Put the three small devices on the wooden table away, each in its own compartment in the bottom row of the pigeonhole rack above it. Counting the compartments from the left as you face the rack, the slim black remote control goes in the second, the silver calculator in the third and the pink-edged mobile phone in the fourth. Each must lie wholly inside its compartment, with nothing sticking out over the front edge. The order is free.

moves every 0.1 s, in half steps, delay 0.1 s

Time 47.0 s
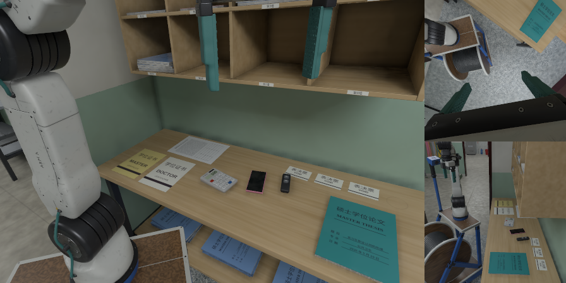C529 R515522319500600500597500523110

hold
R500508508502498500500
R500520522504498503500
R497534538506496503500
R496548550507492505500
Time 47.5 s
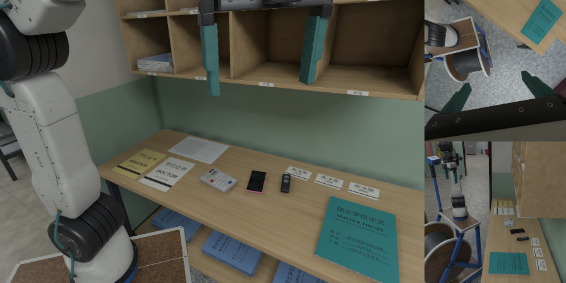C529 R515526324499600502597501525110

R496560562509492506500
R499568571511492506500
R495570577511490506500
R495570577513490509500
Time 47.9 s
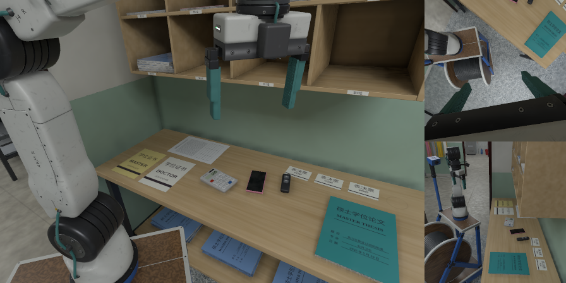C529 R515541340493599510595503532110

R494570576513490507500
R496572575511490506500
R495570577511490506500
R496570575513490509500
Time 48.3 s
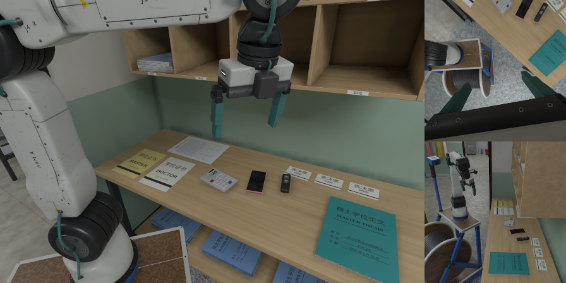C529 R514557357487598517592505539110

R494570574513490509500
R496570575511490506500
R494570574511490506500
R494570574513490507500
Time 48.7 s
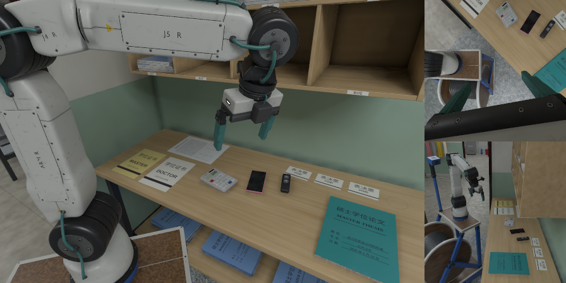C529 R513573374480595524588507547110

R495570577513492507500
R494570576511492506500
R494570574511490506500
R494570574511490506500
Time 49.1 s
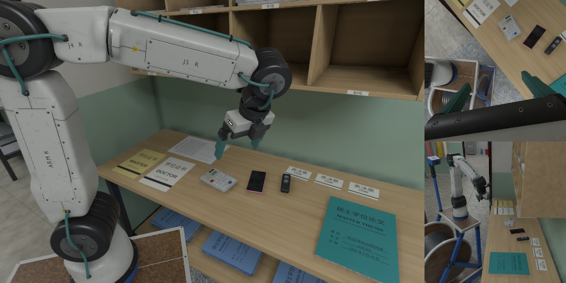C529 R512589391473591530584507554110

R494570574511492506500
R494570574511492506500
R494568574513490507500
R492570574513490507500
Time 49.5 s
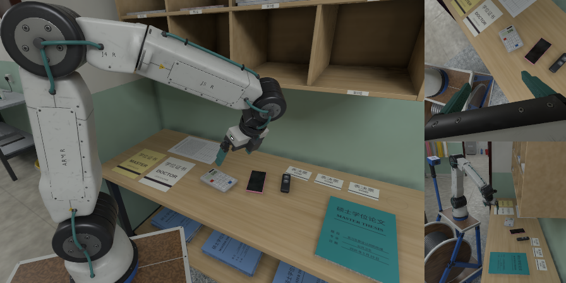C529 R511605407466587536579506560110

R492570574511492506500
R494568574511492506500
R494570574511490506500
R494570572511492506500
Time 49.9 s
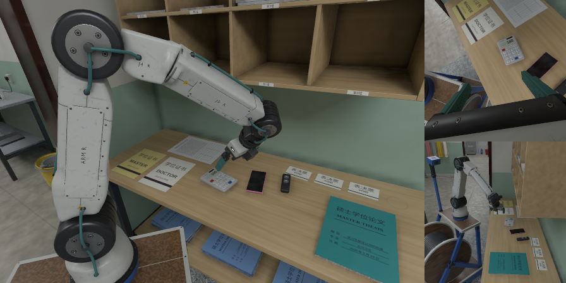C529 R509621424459582540574505567110

R492568574511492506500
R492568574511492506500
R492570574511492506500
R492570572511492506500
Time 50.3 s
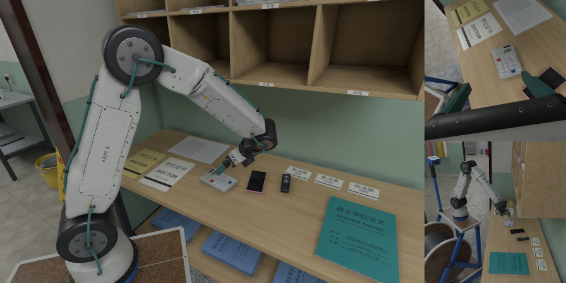C529 R508636441452576544570503572110

R493564568509492504500
R493554558509492504500
R496542544507494503500
R496530530506498503500
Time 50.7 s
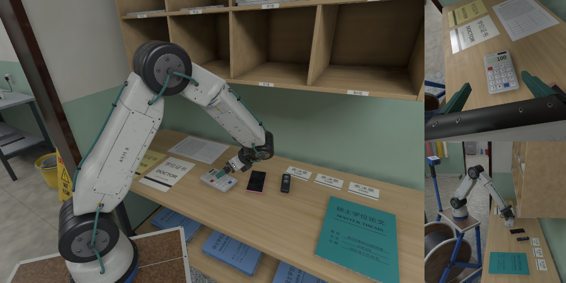C529 R506649454447572545565501576110

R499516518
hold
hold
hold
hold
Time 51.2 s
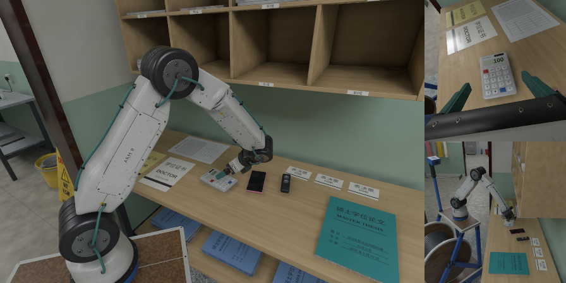C529 R506651456446571546565500576110

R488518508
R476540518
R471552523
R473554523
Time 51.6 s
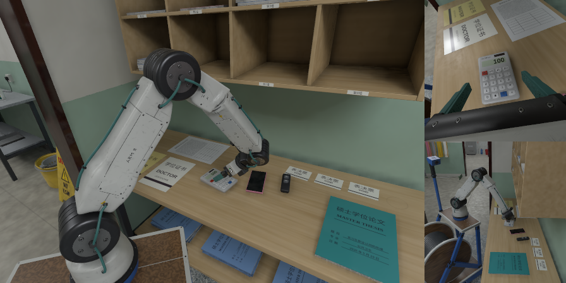C529 R502658459446571546565500576110

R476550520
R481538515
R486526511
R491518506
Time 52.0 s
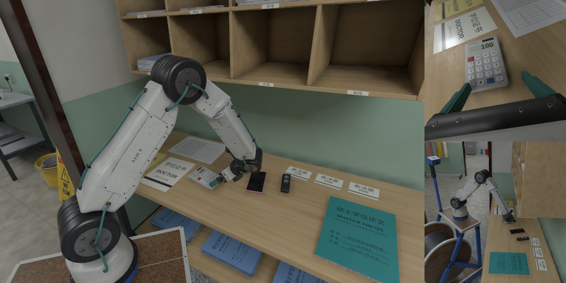C529 R498666463446570546565501576110

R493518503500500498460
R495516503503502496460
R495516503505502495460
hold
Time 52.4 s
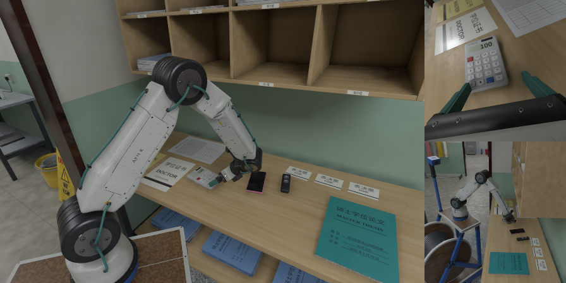C529 R497666463444570545565504576085

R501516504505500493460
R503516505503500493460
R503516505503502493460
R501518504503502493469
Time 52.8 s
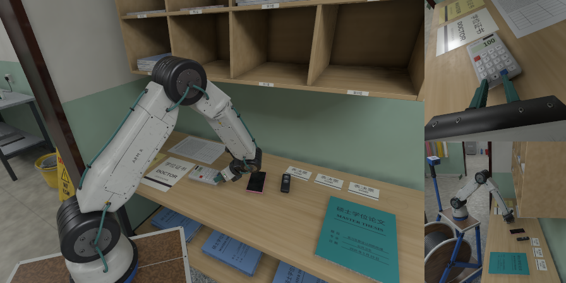C529 R497666463444570546565502576003

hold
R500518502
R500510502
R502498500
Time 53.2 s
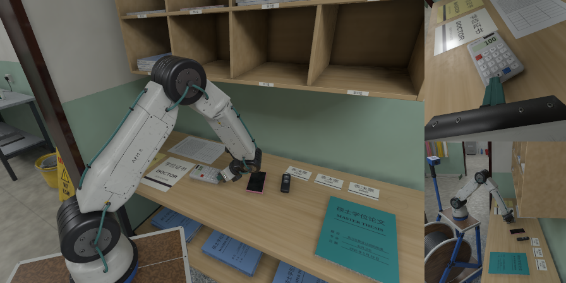C529 R497666463445570546565501576000

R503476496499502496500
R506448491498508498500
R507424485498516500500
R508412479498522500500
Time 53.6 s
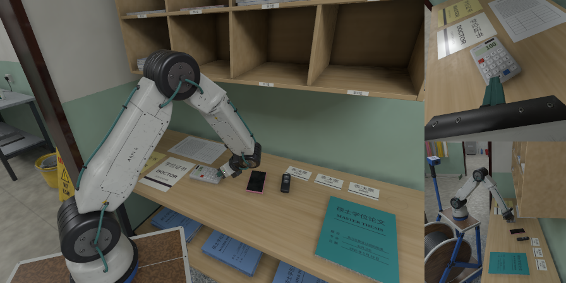C529 R499656462449571549570501571000

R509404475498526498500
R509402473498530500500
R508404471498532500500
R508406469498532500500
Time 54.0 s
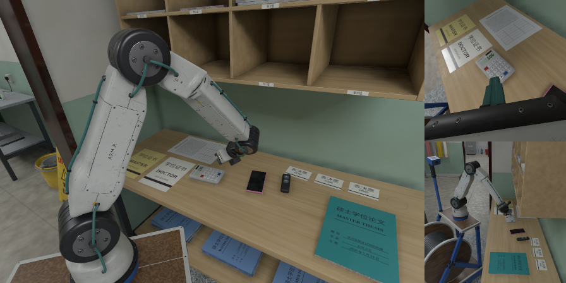C529 R500635456462572558584501554000

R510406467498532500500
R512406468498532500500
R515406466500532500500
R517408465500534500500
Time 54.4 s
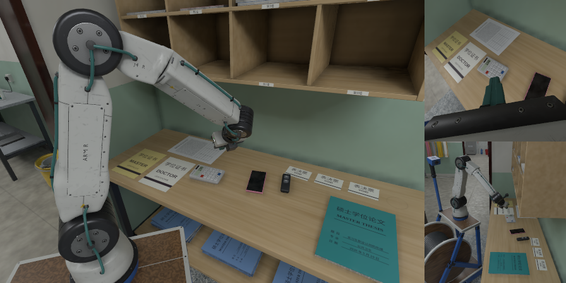C529 R503613448478573565595501531000

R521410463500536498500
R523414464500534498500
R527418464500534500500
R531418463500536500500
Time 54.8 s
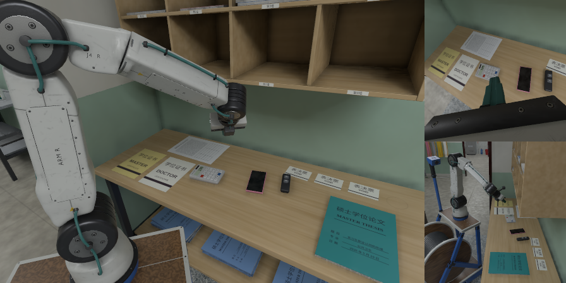C529 R508594440497573568600500504000

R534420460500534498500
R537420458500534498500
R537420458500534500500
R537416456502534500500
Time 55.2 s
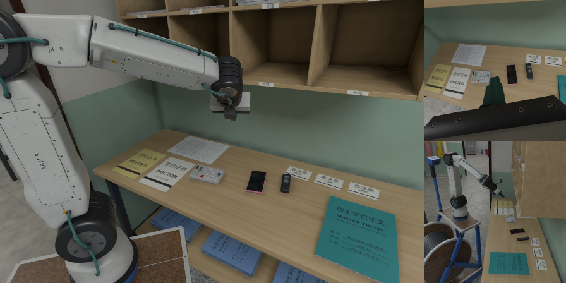C529 R516576430516573567597500477000

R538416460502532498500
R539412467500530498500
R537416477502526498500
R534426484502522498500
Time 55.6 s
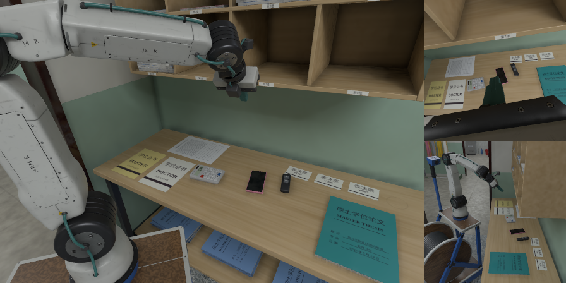C529 R524557423531571563590500456000

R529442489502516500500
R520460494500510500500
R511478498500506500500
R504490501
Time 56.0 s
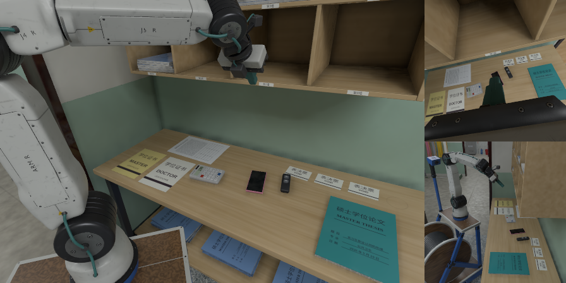C529 R528547421537571560585500448000

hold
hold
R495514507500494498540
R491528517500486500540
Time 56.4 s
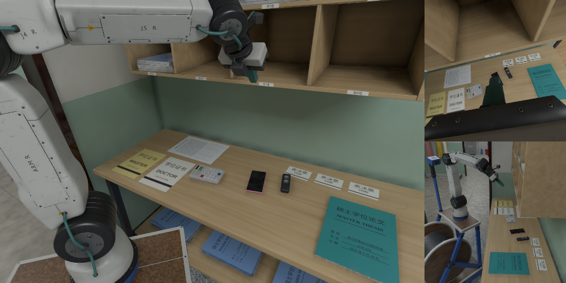C529 R528548422536571561586500449000

R485544524500478502540
R482556531500472500540
R477564536498468500540
R476572538498466502540
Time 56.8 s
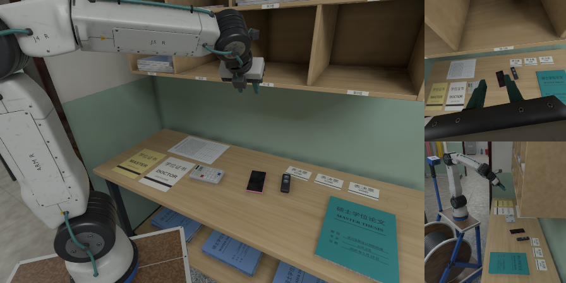C529 R524560428523571566595500467049

R474574540500464502540
R474576540500464500531
R474576538500464500500
R474576538500462502500
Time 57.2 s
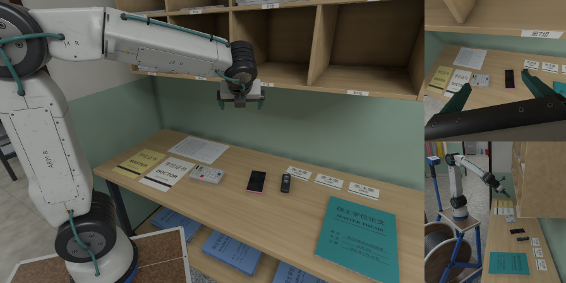C529 R519577437504572569600500495110

R474574538500462502500
R472574537500464500500
R473576536500464500500
R475576534500464500500
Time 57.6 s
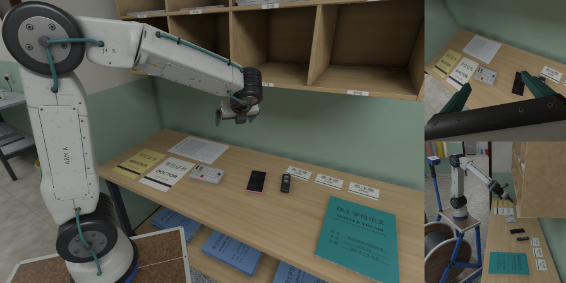C529 R513594446483572567597501523110

R475576536500464500500
R473574536500464502500
R475576534500464502500
R476574532502464500500
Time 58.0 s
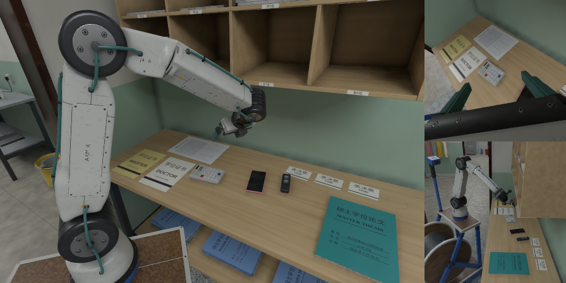C529 R508611454465572560587501550110

R474576532502464500500
R474576532500464500500
R475576534500464500500
R476576532502464500500
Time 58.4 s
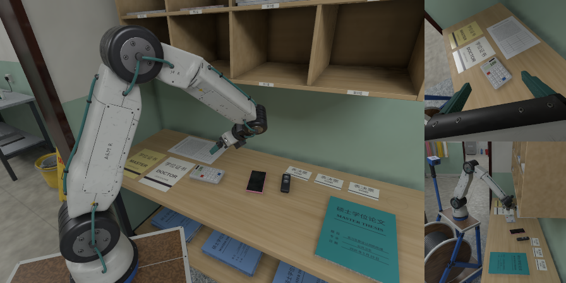C529 R502628462449571548569501572110

R476576530502464500500
R476574530500466500500
R479566526500470500500
R482556521502474500500
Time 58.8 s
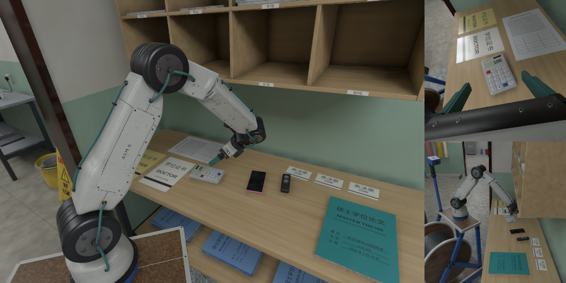C529 R497644468438571534548501588110

R487540516502480500500
R492526511500488500500
R495512503
hold
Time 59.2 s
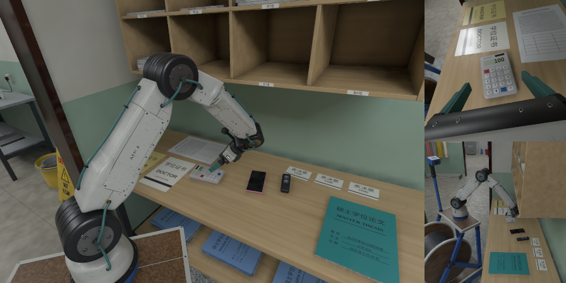C529 R495651471435571527539500592110

hold
hold
R488520508
R475540514
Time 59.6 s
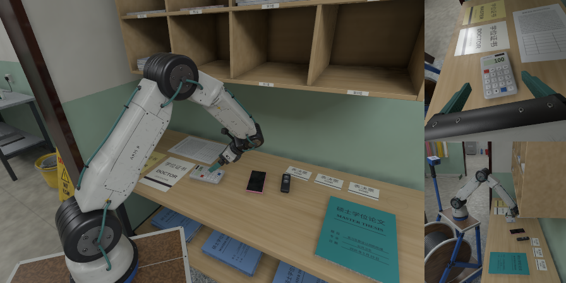C529 R494652471435571528539500592110

R467552514
R465556514
R469550512
R476538508
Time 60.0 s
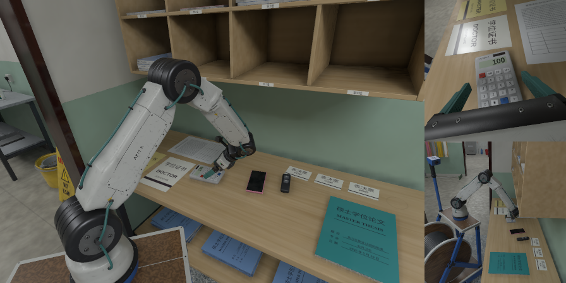C529 R487664475435571527539500592110

R484526507
R491516504
R496506501
R498502500
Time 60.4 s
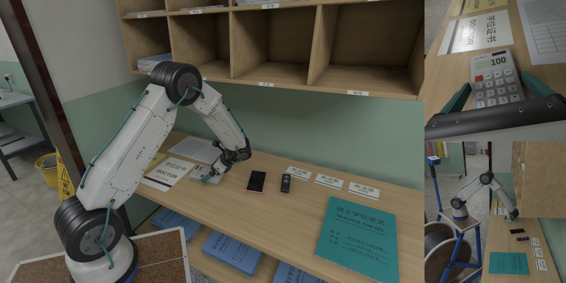C529 R484668476435571527539500592110

hold
R500500500500500500460
R500498500500500500460
R500498500500500500460
hold
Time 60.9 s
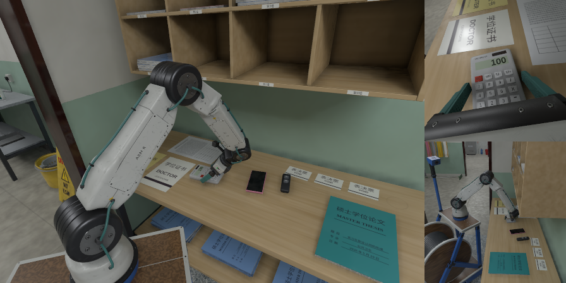C529 R484668476435571527539500592099

R500500500500500500490
R500500498500500500490
R500500498500500500490
R500500500
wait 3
R502486500
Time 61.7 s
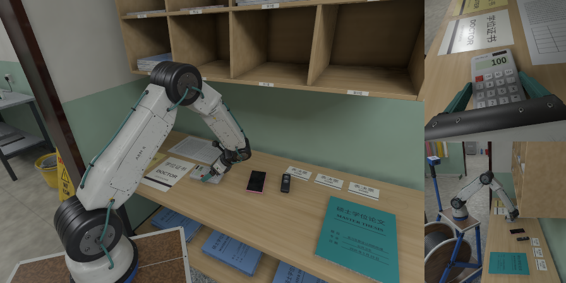C529 R484668476435571527539500592099

R503470496
R508450491500506500500
R513434486500514500500
R517420477500524500500
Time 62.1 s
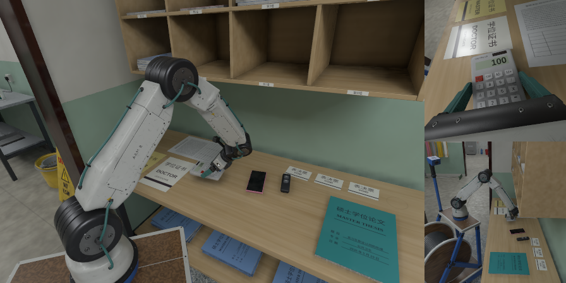C529 R486658474437571531544500590099

R518412469500530500500
R521410465500534500500
R521412465500536500500
R521414465500536500500
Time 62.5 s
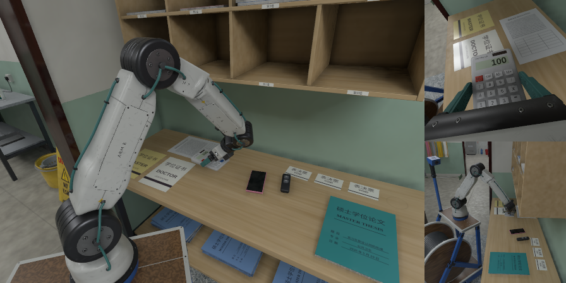C529 R490638466447571546566500575099

R523418464500534500500
R523420464500534500500
R523420464500536502500
R524420462500536500500
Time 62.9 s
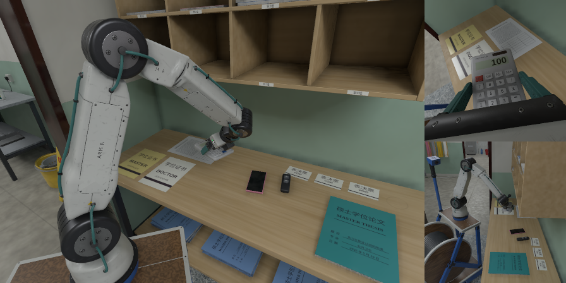C529 R495620458461571559584500554099

R524420460500534500500
R524420460500534500500
R528422459500536500500
R529420457500536500500
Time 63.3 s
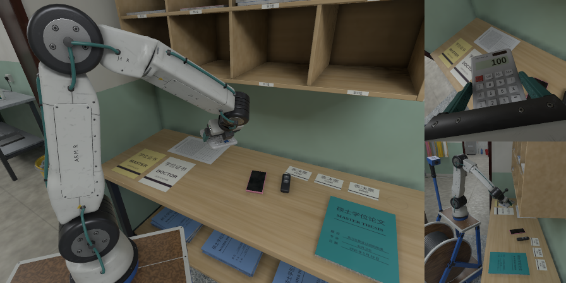C529 R501603449479571567596500529099

R529422457500536500500
R529422457500536500500
R531422455500534500500
R534422451500534500500
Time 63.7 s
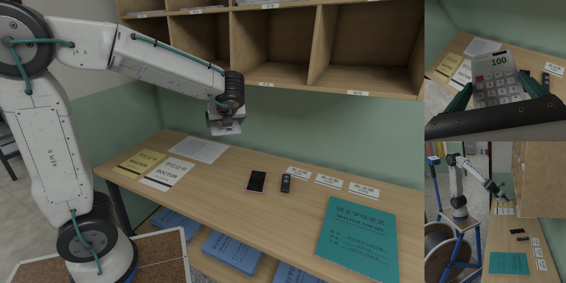C529 R507585439498571570600500502099

R534422451500536500500
R536420452500536498500
R539420455500536500500
R544418460500536500500
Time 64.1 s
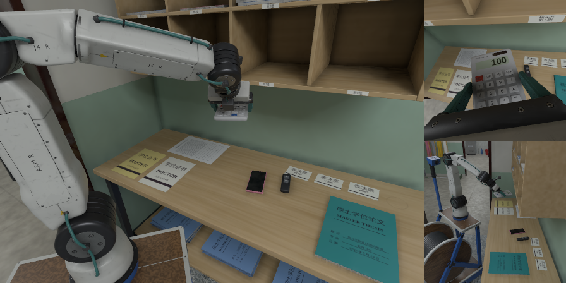C529 R515567428518571568597501474099

R549418467500534500500
R547426476500530498500
R544436484500526498500
R532452490500518500500
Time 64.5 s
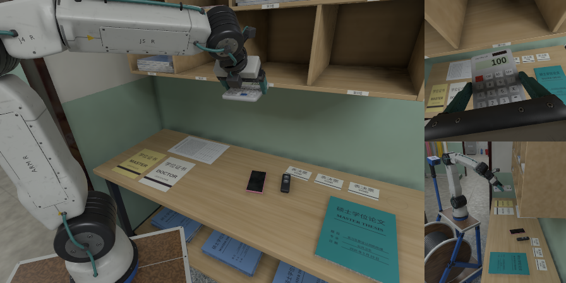C529 R526551422533571562588500452099

R522470494500512500500
R511486498
hold
hold
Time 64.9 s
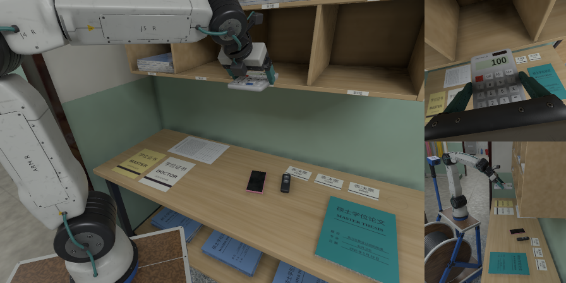C529 R529547421537571560585500448099

R500498500
R502498502
R511502518
R523504537
R538504558
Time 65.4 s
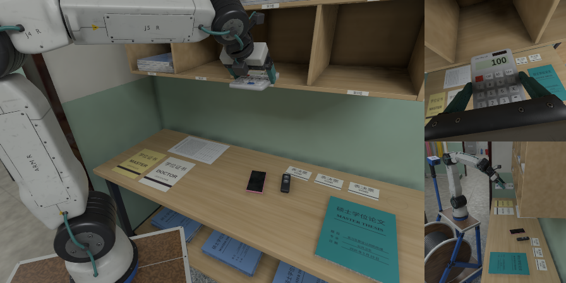C529 R531547425537571560585500448099

R547504574
R551506583
R551504583
R551504583
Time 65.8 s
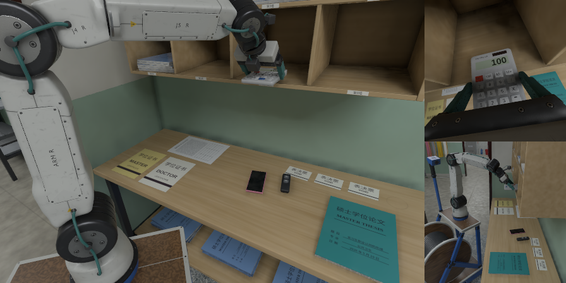C529 R543548443536571560585500448099

R549504583
R543504575502500498500
R535506562
R526508544
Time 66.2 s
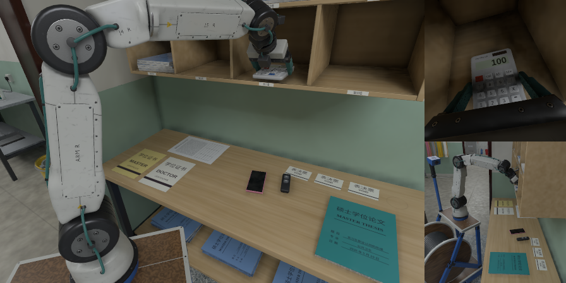C529 R553550459537571560585500448099

R519510528
R510508514
R503508505500502500511
R500504500
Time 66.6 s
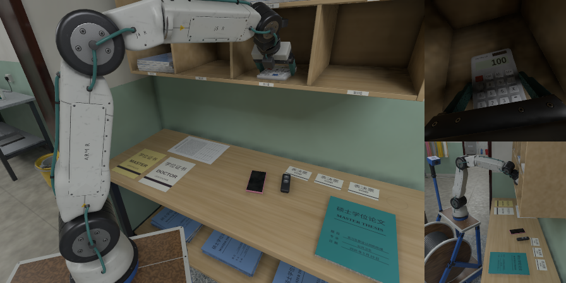C529 R555552463537571560585500447099

hold
hold
hold
hold
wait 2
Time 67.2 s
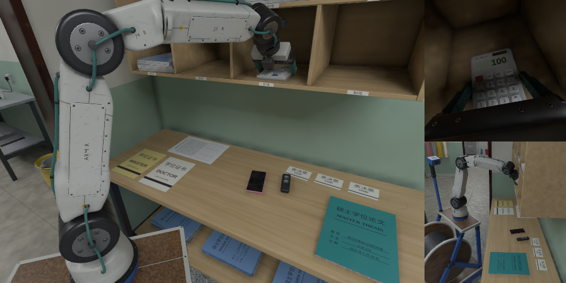C529 R556552463537571560585500447110

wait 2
R492490488
R486478477
R477470461
R469472447
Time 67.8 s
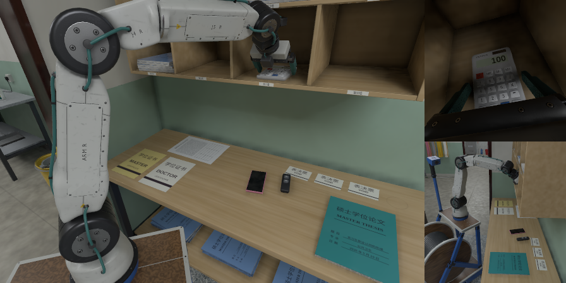C529 R553549460537571560585500447110

R457478429
R450496419500498500492
R448514419
R453536426500498500500
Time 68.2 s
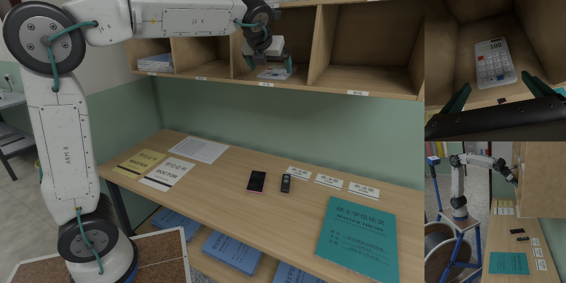C529 R543546444537570561585500448110

R465564448500494500500
R479588473500494500500
R489600494500494500500
R495600503500492500500
